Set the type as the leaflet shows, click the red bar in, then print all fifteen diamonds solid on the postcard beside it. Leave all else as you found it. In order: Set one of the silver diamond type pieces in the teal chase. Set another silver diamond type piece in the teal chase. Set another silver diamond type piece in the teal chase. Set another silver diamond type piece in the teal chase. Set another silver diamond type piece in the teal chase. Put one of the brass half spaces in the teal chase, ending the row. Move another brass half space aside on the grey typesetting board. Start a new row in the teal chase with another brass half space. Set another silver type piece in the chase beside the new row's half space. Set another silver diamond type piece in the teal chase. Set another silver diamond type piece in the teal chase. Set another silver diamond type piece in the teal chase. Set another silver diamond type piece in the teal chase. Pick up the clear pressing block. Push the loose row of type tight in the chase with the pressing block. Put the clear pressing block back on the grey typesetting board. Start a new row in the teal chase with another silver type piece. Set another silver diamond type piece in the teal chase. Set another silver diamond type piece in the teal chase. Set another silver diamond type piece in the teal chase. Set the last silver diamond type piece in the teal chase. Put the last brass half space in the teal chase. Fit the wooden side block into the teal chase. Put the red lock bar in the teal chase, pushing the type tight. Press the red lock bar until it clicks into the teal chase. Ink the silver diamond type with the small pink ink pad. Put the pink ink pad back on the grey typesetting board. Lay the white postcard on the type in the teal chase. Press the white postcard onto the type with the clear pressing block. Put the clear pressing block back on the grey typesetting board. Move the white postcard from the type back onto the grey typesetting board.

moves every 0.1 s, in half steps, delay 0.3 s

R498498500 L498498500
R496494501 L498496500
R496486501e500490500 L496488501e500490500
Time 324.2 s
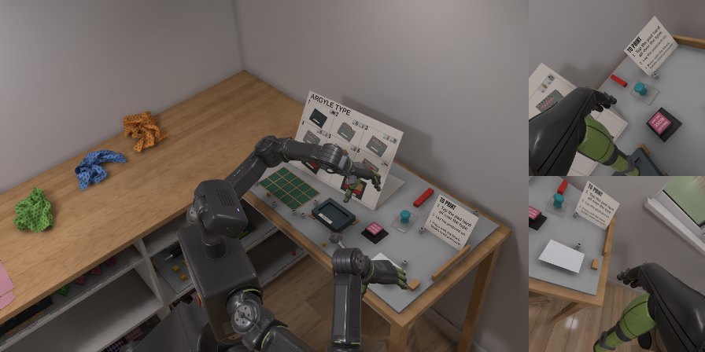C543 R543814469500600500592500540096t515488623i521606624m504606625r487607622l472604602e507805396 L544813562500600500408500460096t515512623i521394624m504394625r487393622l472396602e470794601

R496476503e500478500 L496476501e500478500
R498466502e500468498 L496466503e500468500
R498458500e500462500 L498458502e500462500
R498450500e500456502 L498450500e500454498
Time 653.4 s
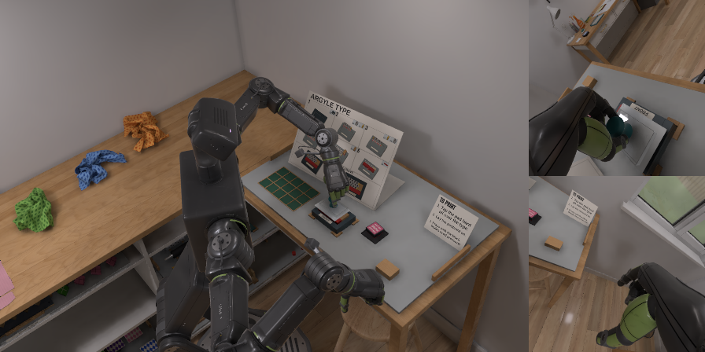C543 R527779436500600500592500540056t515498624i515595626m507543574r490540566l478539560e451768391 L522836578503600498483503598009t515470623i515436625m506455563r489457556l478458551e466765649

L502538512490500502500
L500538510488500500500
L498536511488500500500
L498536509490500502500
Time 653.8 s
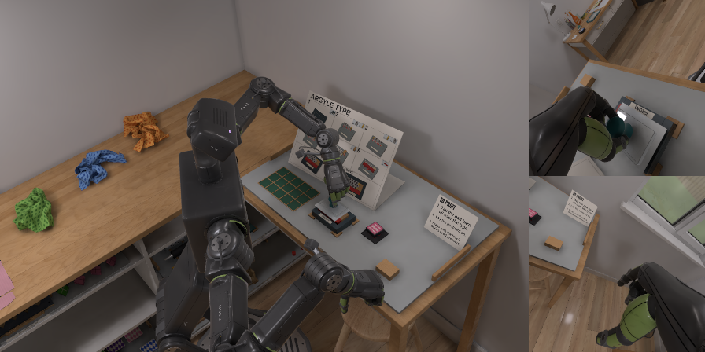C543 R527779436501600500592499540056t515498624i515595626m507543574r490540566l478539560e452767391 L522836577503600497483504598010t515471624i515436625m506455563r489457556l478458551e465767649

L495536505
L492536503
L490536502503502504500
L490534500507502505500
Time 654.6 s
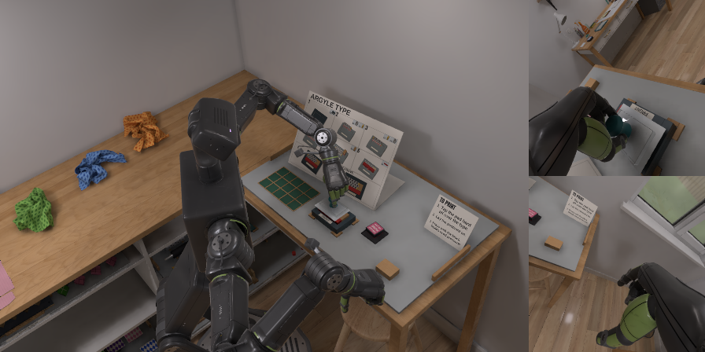C543 R527779436500600500592500540056t515498624i515595626m507543574r490540566l478539560e451768391 L521836578504600491483510598009t514469623i515434625m506455563r489457556l478458551e463768651

L497534505
L497534507497502505500
L495532507491502504500
L495522507492500503500
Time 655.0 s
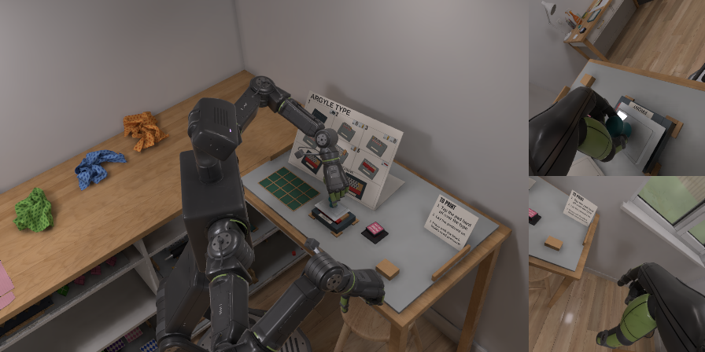C543 R527779436500600500592500540056t515498624i515595626m507543574r490540566l478539560e451767391 L522836578503600500482501598009t514470623i515435625m506455563r489457556l478458551e466765649

L495512507
L495502505
L497496505
L496490503500502500500
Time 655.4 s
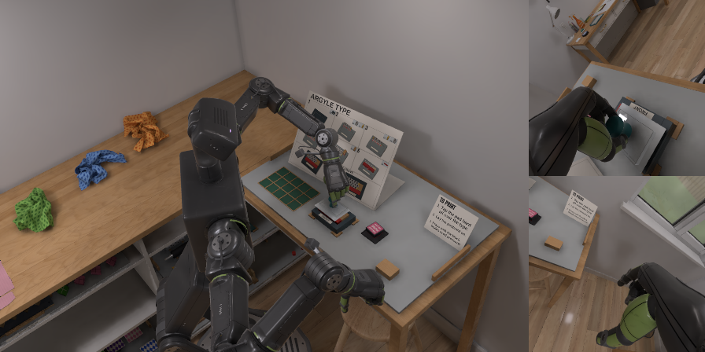C543 R527779436500600500592500540056t515498624i515595626m507543574r490540566l478539560e451768391 L522836578503600495483505598009t514469623i515435625m506455563r489457556l478458551e465766650

L496486503
L496484501
L498484500
L498488500
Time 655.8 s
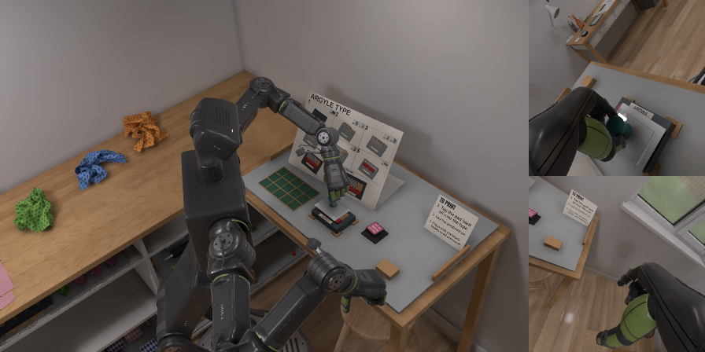C543 R528779437500600500592500540056t515498624i515595626m507543574r490540566l478539560e451768391 L522835578501600495483505598009t514469623i515435625m506455563r489457556l478458551e464766650

hold
hold
hold
L508484499500492500500
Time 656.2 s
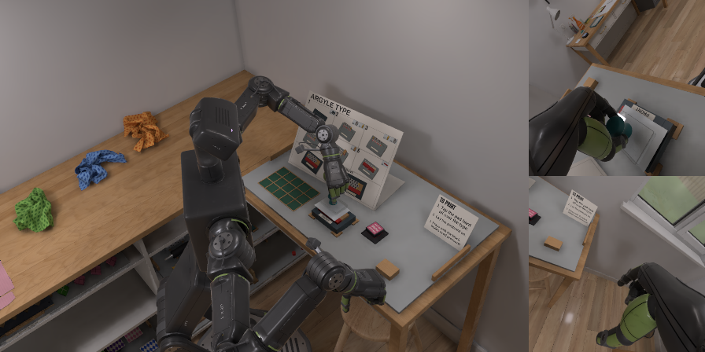C543 R528779437500600500592500540056t515498624i515595626m507543574r490540566l478539560e451767391 L521833578502600495483505598009t514469623i515435625m506455563r489457556l478458551e464765650

L519470494500482500500
L535468492500468500500e509470494
L548476487500454500500
L564486484500442500500
L572492483500438500500
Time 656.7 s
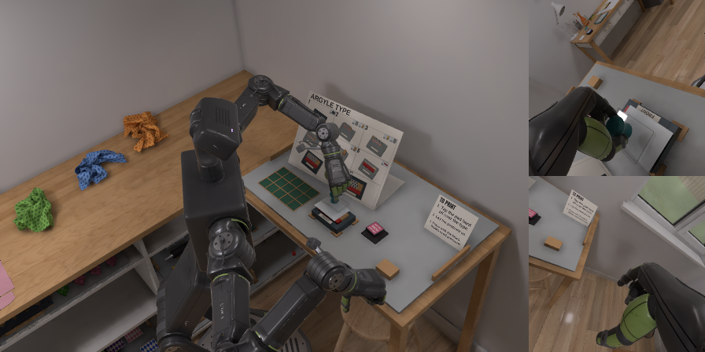C543 R528779437500600500592500540056t515498624i515595626m507543574r490540566l478539560e451768391 L525829578502600495474505597009t514469623i515435625m506455563r489457556l478458551e465762650

L574500482502438498500e549468467
L572506483502440498500e551494466
L574512482502440498500e553524466
L578518484500436498500
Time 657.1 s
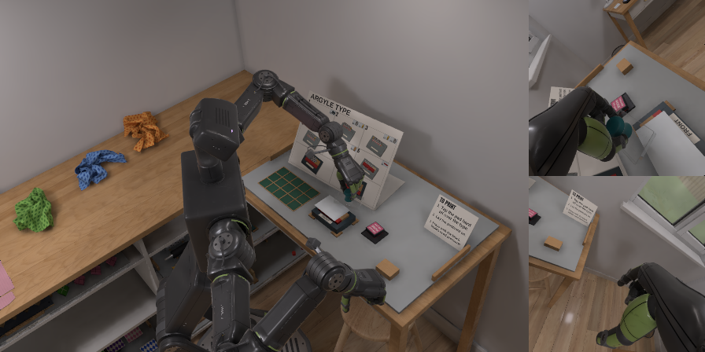C543 R528779437500600500592500540056t515498624i515595626m507543574r490540566l478539560e452768391 L539827574503600496437505578009t514469623i515435625m506455563r489457556l478458551e473755644

L578522484500434498500
L578524482502436498500
L576530482502436498500
L572532483502436498500
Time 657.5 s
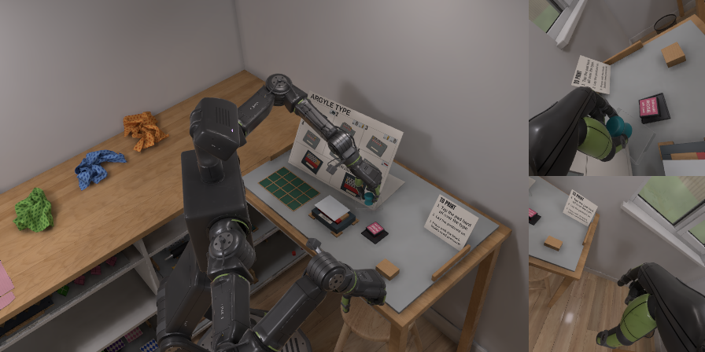C543 R528779437500600500592500540056t515498624i515595626m507543574r490540566l478539560e451768391 L555830570504600498410505542009t514469623i515435625m506455563r489457556l478458551e485760635

L563532487502440498500e555530421
L553530488502448498500e547528422
L541528492502458500500e533526435
L531526492500468500500e524526445
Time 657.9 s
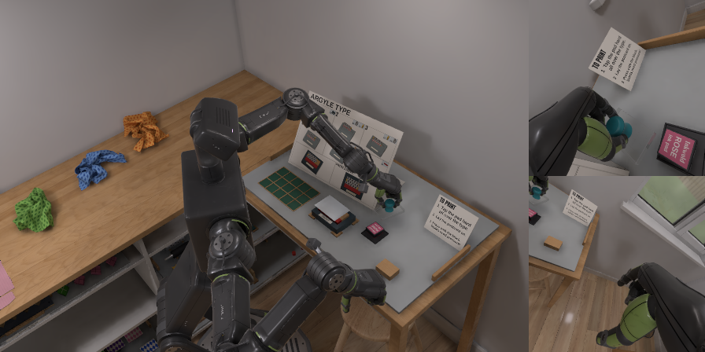C543 R528779436500600500592500540056t515498624i515595626m507543574r490540566l478539560e451768391 L572837566505600501400505497009t514469623i515435625m506455563r489457556l478458551e498767620

L518522497500480500500e517522460
L506520501e507512480
L499512504e504510491
L496506503502500498500
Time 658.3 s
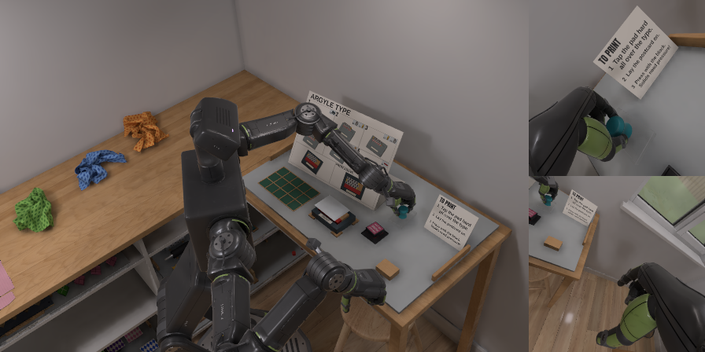C543 R528779436500600500592500540056t515498624i515595626m507543574r490540566l478539560e451767391 L580843563504600502405505470009t514469623i515435625m506455563r489457556l478458551e504772608

hold
L498498500t505469486i507536484
Lt502486496i503516496
Lt500501500i500499500
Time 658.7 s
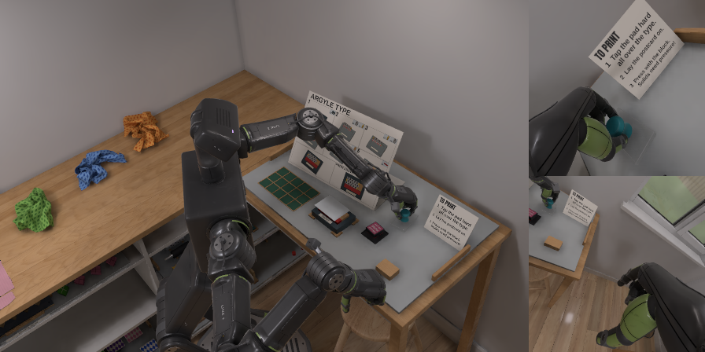C543 R528779437500600500592500540056t515498624i515595626m507543574r490540566l478539560e452768391 L581846564505600503405505468009t514469623i515435625m506455563r489457556l478458551e504773608

Lt500502500i500497500
Lt500504500i500495500
Lt500512500i500489500m500501504r500500503l501502502
Li500491500m500500506r500501504l500501502
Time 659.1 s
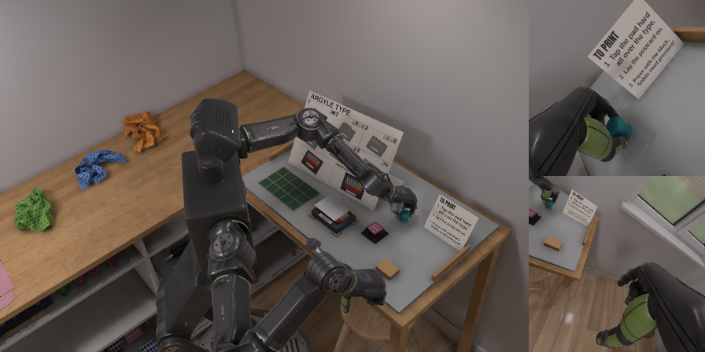C543 R528779436500600500592500540056t515498624i515595626m507543574r490540566l478539560e452768391 L581846563505600503405506468011t515471624i515434626m506455563r489457556l478458551e504773607

Lt501507501i500495500m500500506r500502507l500501504
Lm500500506l500501503
Li500501500m500501505r500499503l501503504
Lr500500502l501501504
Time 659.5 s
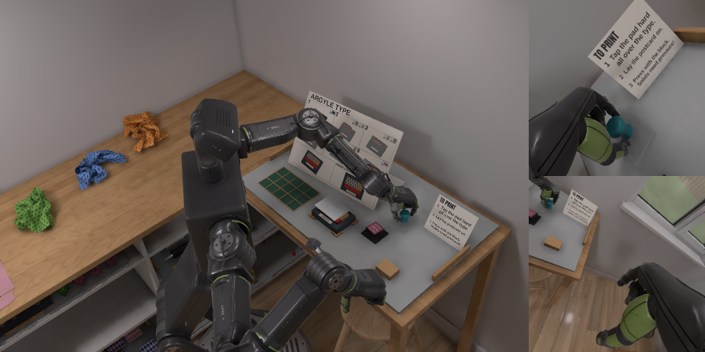C543 R528779437500600500592500540056t515498624i515595626m507543574r490540566l478539560e452768391 L581846563505600503405506468026t514481624i515424626m506456567r490458558l478459553e504773607

Lm500500502r500500502l501501503
hold
Lr500501501l500500501
Lr500501501
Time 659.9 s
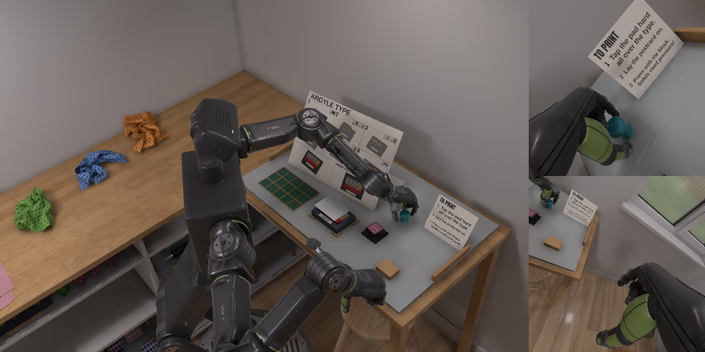C543 R528779437500600500592500540056t515498624i515595626m507543574r490540566l478539560e452768391 L581846563505600503405506468028t515483625i515424626m506457573r490459564l478461557e504773607

R497498505t500499500i500501500
R496496521 L498480502
R494494544500498500500 L496456503
R493498572500496500500 L482436515500504500500
R493508595500494500500 L467426528498508500500e477454551
R492518611500494498500 L447422546498510502500e462444570
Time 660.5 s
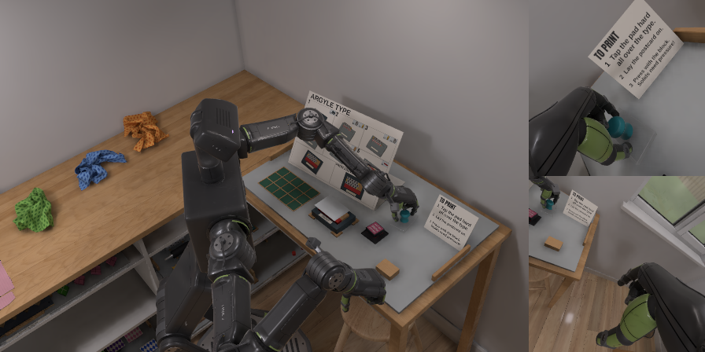C543 R528779439500600500592500540057t515497624i515596626m507543574r490540566l478539560e454767391 L581843564505600503405506468028t515483625i515424626m506456574r490460566l478461559e504771608

R491528620502494498500 L432422559498512502500
R490536622502494498500 L422428565498512502500
R489540620502494498500 L420430565500512502500
R491544618502494500500e599480543 L419432568501512504500
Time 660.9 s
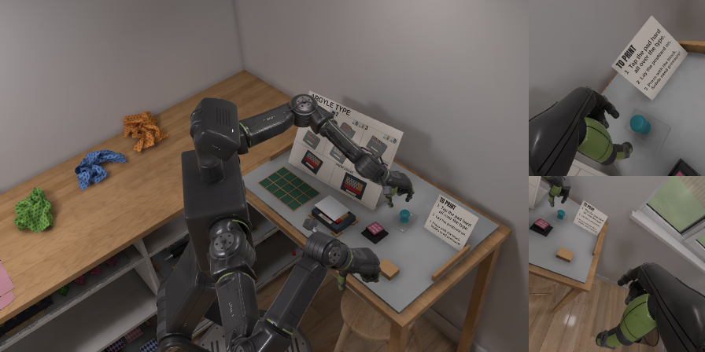C543 R526782460501600500590500544057t515497624i515596626m507543574r490540566l478539560e466763393 L573828570505600502404505474028t515483625i515424626m506456574r490460566l478461559e496761623

R491548616502494500500e606482556 L419432570499512504500
R491548616502494498500e611488573 L419436570498512502500
R489552618502494498500e611494587 L419438570500510502500
R491554616502494498500e606502601 L417440570501510504500
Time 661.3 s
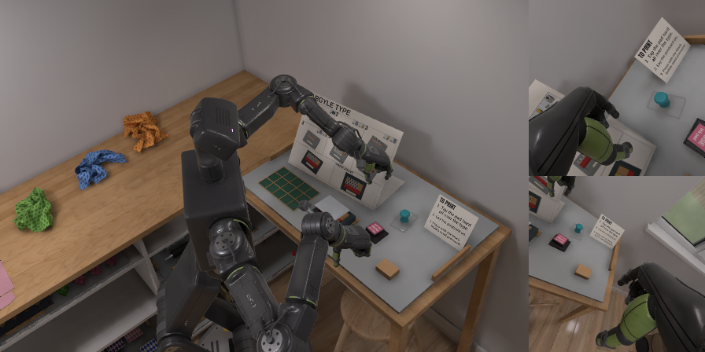C543 R525791485501600500588499548057t515497624i515596626m507543574r490540566l478539560e488759402 L556813585504600501402504482028t515483625i515424626m506456574r490460566l478461559e478754641

R490552614502494498500e597512608 L415438568499512504500
R490554612502494500500e584522617 L417438568498512502500
R490556610500494500500e572532617 L417442570500512502500
R491556607502494498500 L417442568500512502500
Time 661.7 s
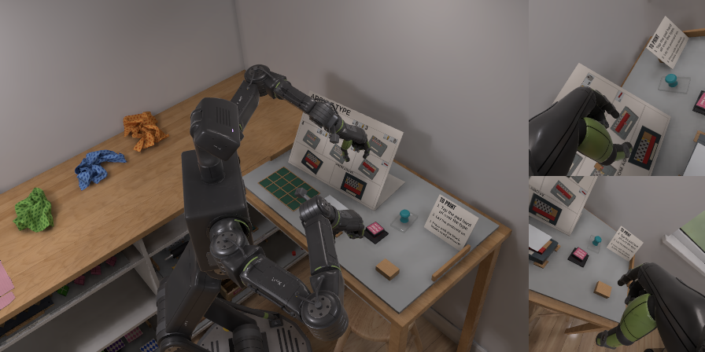C543 R523803510501600501585498552057t515497624i515596626m507543574r490540566l478539560e511759423 L539800600503600501401503490028t515483625i515424626m506456574r490460566l478461559e455753653

R491556609502494498500 L415444568501512504500
R490556610502494498500 L415448568501512504500
R491556607502494500500 L419452568500512502500
R492554603502494500500 L428460560498510502500
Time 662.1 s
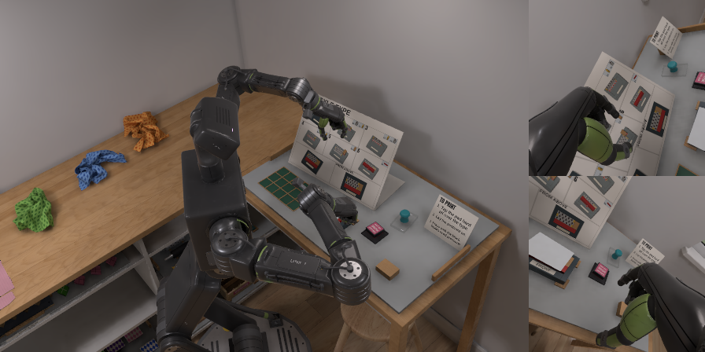C543 R521815534502600501583498556057t515497624i515596626m507543574r490540566l478539560e524767449 L522788615502600500400502498028t515483625i515424626m506456574r490460566l478461559e432759657

R492554601502494498500 L436468550499510504500
R492546591502496498500 L450484540501510504500
R494538578502496500500 L465498529500508502500
R497528562502496500500 L478504514
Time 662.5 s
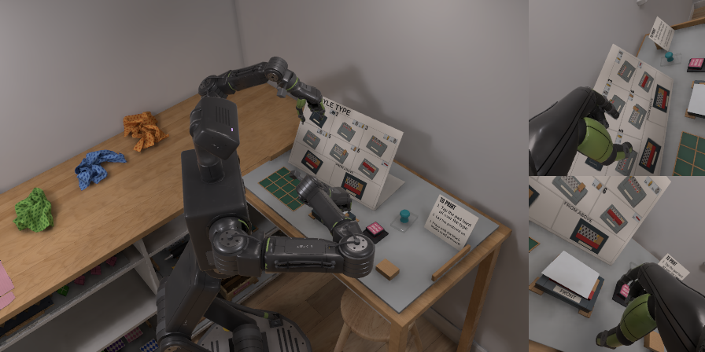C543 R520826555502600501580498560057t515497624i515596626m507543574r490540566l478539560e526773467 L507780628502600500400502505028t515483625i515424626m506456574r490460566l478461559e420766657

R498522545
R500510522
R501502506
hold
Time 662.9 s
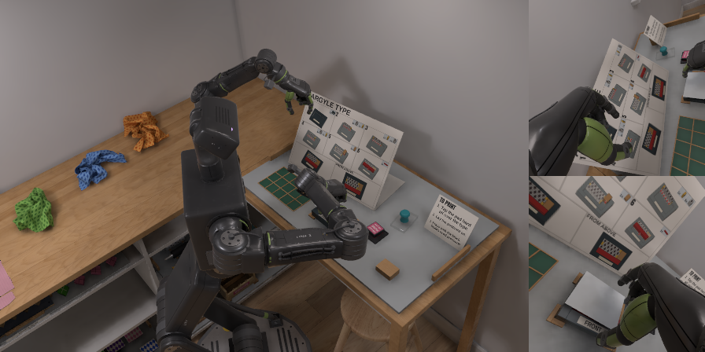C543 R518836574502600502578497563057t515497624i515596626m507543574r490540566l478539560e524779486 L499779635500600500401500510028t515483625i515424626m506456574r490460566l478461559e413770656

hold
hold
hold
hold
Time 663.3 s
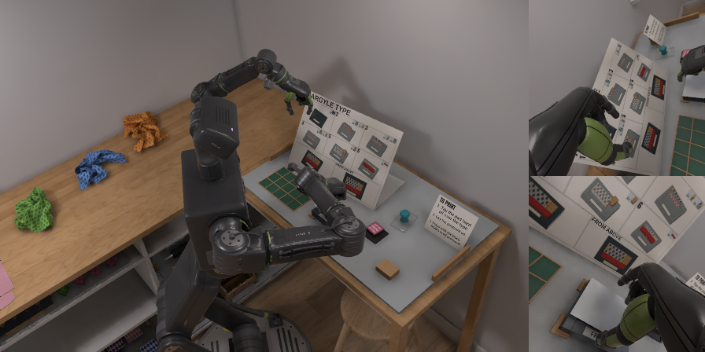C543 R519837576502600502578497563057t515497624i515596626m507543574r490540566l478539560e524779487 L499779634500600500401500510028t515483625i515424626m506456574r490460566l478461559e413770656

R501498494 L499496496
hold
hold
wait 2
R498506498
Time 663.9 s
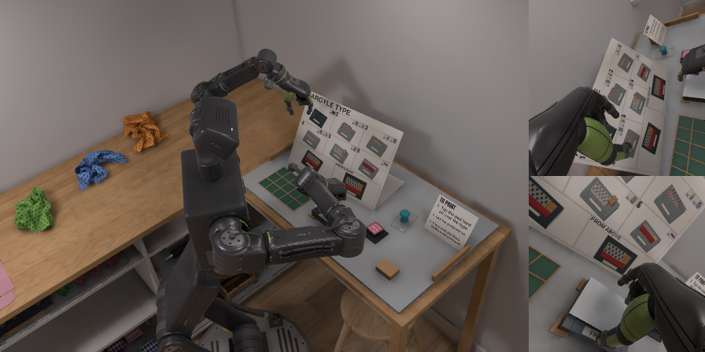C543 R519837576502600502578497563057t515497624i515596626m507543574r490540566l478539560e524779486 L499778634500600500401500510028t515483625i515424626m506456574r490460566l478461559e414770656

R498514500500502498500
R498520500
R498520498
R500518498
R500514498
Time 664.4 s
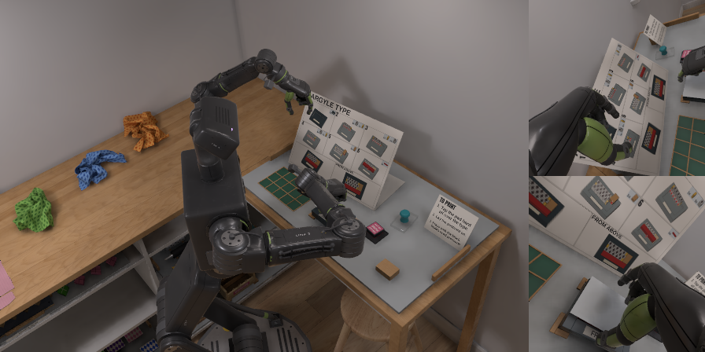C543 R519839576503600502578496562057t515497624i515596626m507543574r490540566l478539560e523781487 L499778634500600500401500510028t515483625i515424626m506456574r490460566l478461559e414770656

R499508496
R497504496
L497498496
hold
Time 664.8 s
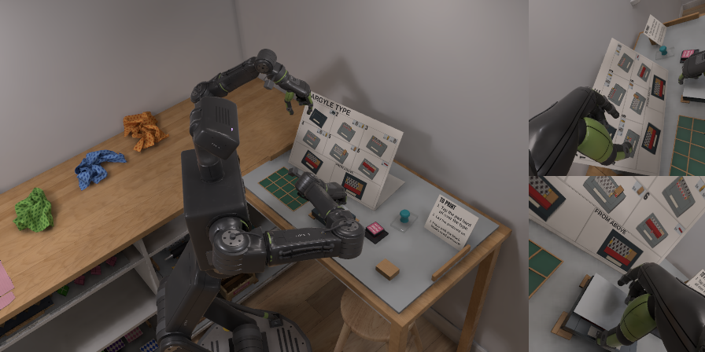C543 R519843576503600502578497562057t515497624i515596626m507543574r490540566l478539560e523783487 L499778634500600500401500510028t515483625i515424626m506456574r490460566l478461559e414770656

Rt500506500i500496500
hold
Rt500506500
Ri500497500
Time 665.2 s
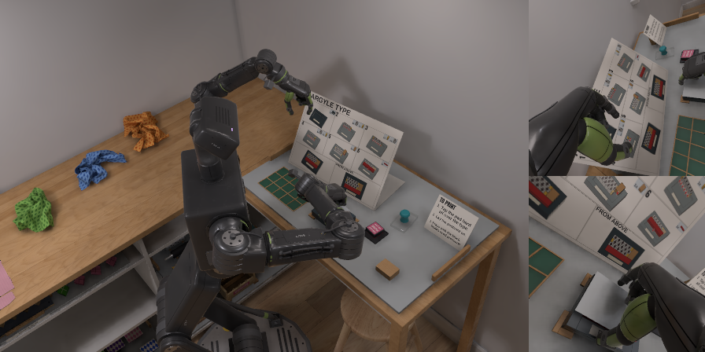C543 R519843576503600502578496562057t515497624i515596626m507543574r490540566l478539560e523783487 L499779634500600500401500510028t515483625i515424626m506456574r490460566l478461559e414770656

Ri500499500m500500499
Rt500502500l501500499
Rr500500499
Rm500500499
R500498498i500499500l500500499
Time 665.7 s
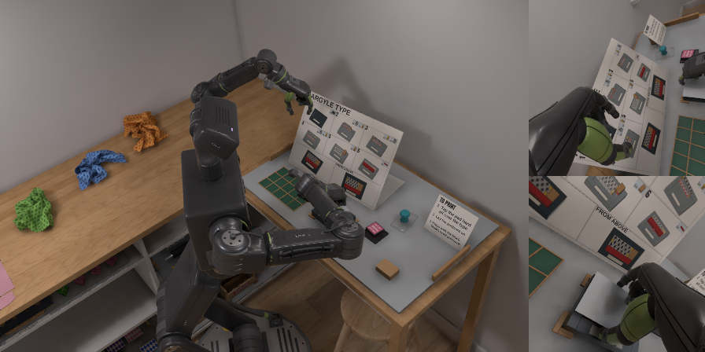C543 R519843576503600502578496562048t515504624i515591626m507543574r490540566l478539560e523783487 L499779634500600500401500510028t515483625i515424626m506456574r490460566l478461559e414770656

hold
hold
R499478496t500502500
R502460489
R518462462
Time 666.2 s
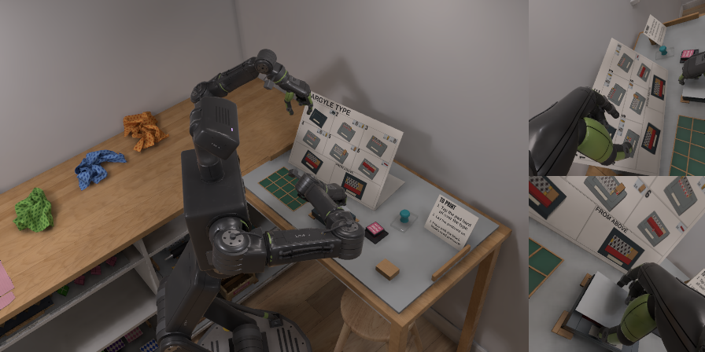C543 R519843576503600502578496562048t515505624i515591626m507543573r490540565l479539558e523783487 L499779634500600500401500510028t515483625i515424626m506456574r490460566l478461559e414770656

R536478430i500498500e513488428
R550492407
R554498397
R556504394i500499500
